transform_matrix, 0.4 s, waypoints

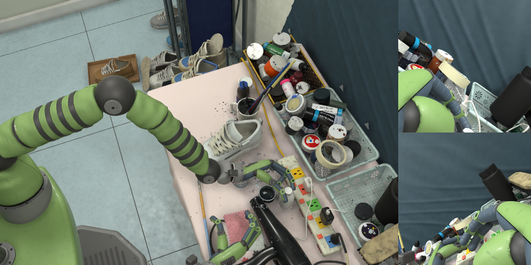R 619 -134 921, 32 90 -31, 95 -29 14, 81, tips 15 -6 144, 23 90 144, 6 90 144. L 823 -86 842, 52 -76 -38, -84 -53 -10, 17, tips 16 -15 147, 15 -60 144, 6 -35 80. Camera 470 -564 2106, 11 52 -85, 94 -32 -7
right matrix: -0.032 0.948 0.316 0.619 0.339 -0.287 0.896 -0.134 0.940 0.135 -0.312 0.921; gripper: 0.081; thumb: 0.015 -0.006 0.144; index: 0.023 0.090 0.144; middle: 0.006 0.090 0.144
left matrix: 0.126 -0.845 0.520 0.823 -0.374 -0.526 -0.764 -0.086 0.919 -0.098 -0.382 0.842; gripper: 0.017; thumb: 0.016 -0.015 0.147; index: 0.015 -0.060 0.144; middle: 0.006 -0.035 0.080

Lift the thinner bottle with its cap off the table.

right matrix: -0.032 0.948 0.316 0.619 0.339 -0.287 0.896 -0.134 0.940 0.136 -0.312 0.921; thumb: 0.015 -0.008 0.143; index: 0.023 0.090 0.143; middle: 0.006 0.090 0.143
left matrix: 0.088 -0.850 0.520 0.821 -0.371 -0.512 -0.775 -0.088 0.924 -0.124 -0.361 0.845; gripper: 0.000; thumb: 0.016 -0.035 0.148; index: 0.017 -0.041 0.137; middle: 0.006 -0.034 0.077
